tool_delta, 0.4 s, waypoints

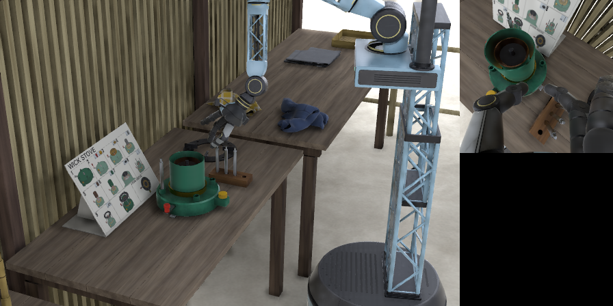R -68 1196 2606, -61 78 -12, -21 -2 98, 30, tips 0 -28 175, 30 120 161, 0 25 178, -30 125 157. Base. Camera 1420, 0 43 90, 100 0 0

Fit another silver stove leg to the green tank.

R381551460495500510500t500500500i500505495m500500500r500499500
